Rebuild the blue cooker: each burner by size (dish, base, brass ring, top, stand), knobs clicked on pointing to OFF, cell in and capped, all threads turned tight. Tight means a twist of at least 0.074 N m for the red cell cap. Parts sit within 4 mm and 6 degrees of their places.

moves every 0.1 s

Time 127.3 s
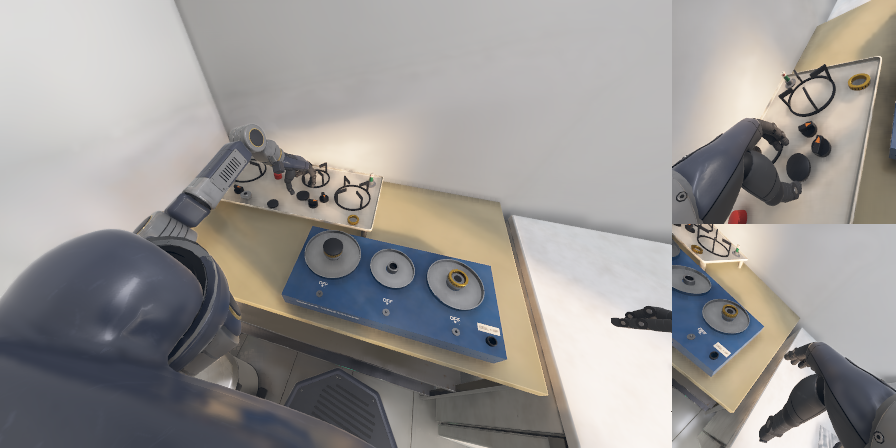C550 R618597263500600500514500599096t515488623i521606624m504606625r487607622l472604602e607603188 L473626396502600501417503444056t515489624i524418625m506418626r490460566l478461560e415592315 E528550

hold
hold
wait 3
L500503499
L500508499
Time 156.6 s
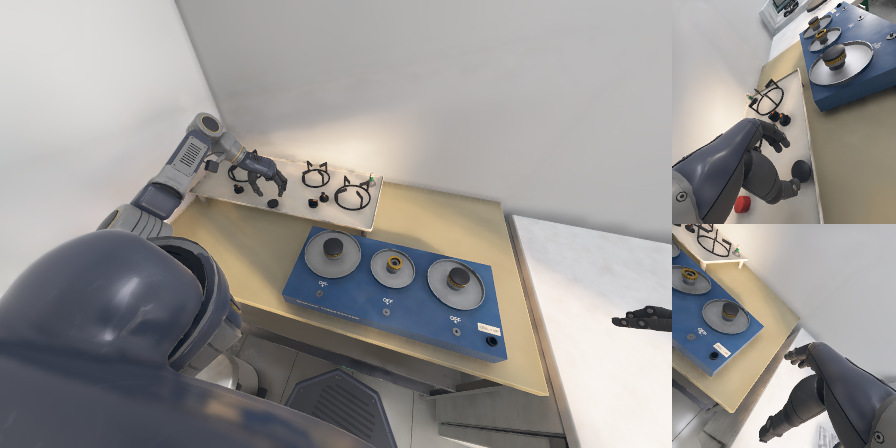C550 R618596263500600500514500599096t515488623i521606624m504606625r487607622l472604602e608603188 L448623385504600500400504493047t515485624i524423626m506422625r490460566l479461560e407584312 E528550

L496512502
L499506499
L500502499
L500500499
hold
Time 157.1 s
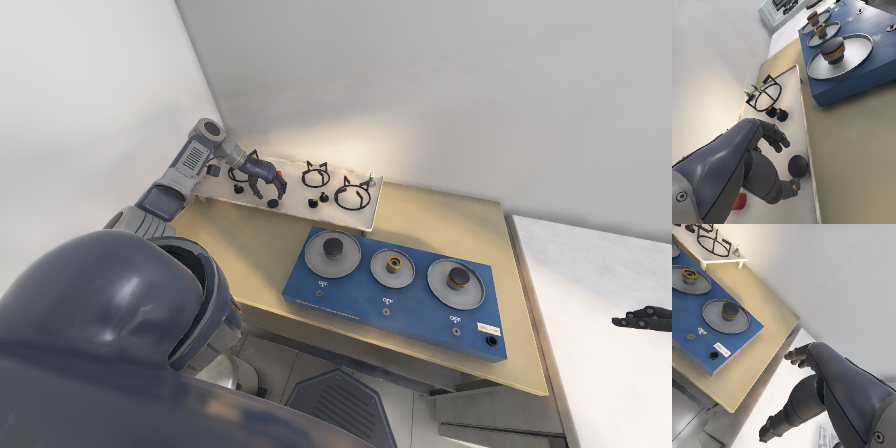C550 R618596263500600500514500599096t515488623i521606624m504606625r487607622l472604602e608603188 L448626386503600501400503492047t515485624i524423626m506422625r490460566l479461560e408585313 E528550

hold
hold
hold
L501499498
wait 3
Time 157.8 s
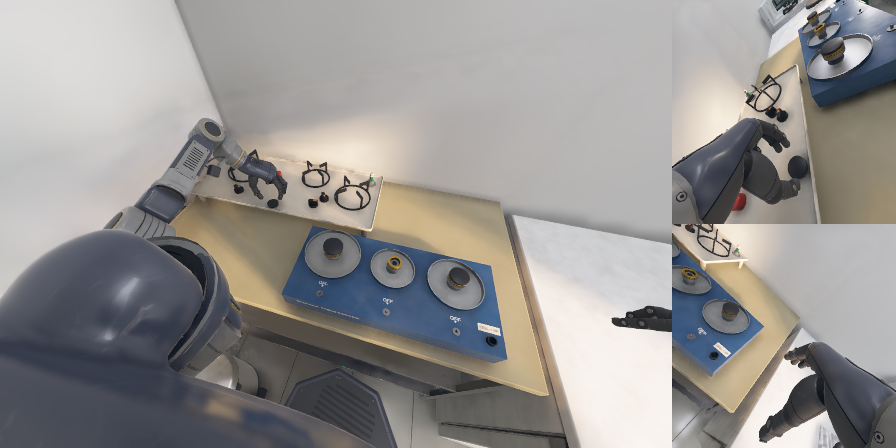C550 R618596263500600500514500599096t515488623i521606624m504606625r487607622l472604602e608603188 L448626386503600501400503492047t515485624i524423626m506422625r490460566l479461560e408585313 E528550

L500504499
L500509498500501500500
L501513498
L501515499t500496500i500505500m500504500
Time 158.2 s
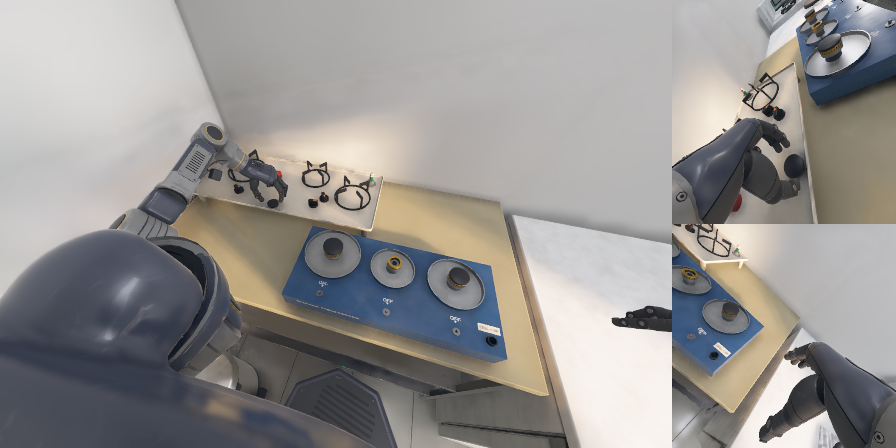C550 R618596263500600500514500599096t515488623i521606624m504606625r487607622l472604602e608603188 L448630385503600501400503493047t515485624i524423626m506422625r490460566l479461560e409587312 E528550

L500512499t500495500m500505500
L500507499t500495500i500506500m500505500
L500504499t500496500i499506500m500505500
Lt500496500i500506500m500505500
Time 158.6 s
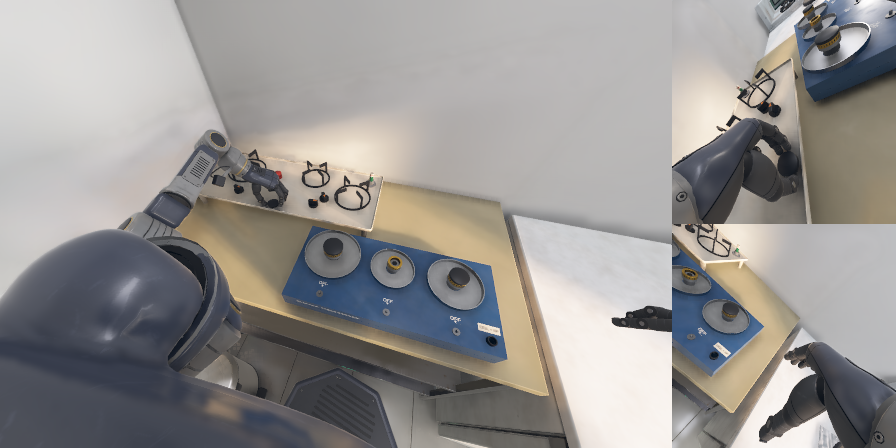C550 R618596263500600500514500599096t515488623i521606624m504606625r487607622l472604602e608603188 L448634386503600501400503493036t515480624i524429626m506428625r490460566l479461560e410589312 E528550

Lt500496500i500506500m500505500
Lt500501500i500501500m500502500
Lt501493499i499503499m500502499r500500499l500500499
Lt501485497i499506498m500505498r500500497l501500497
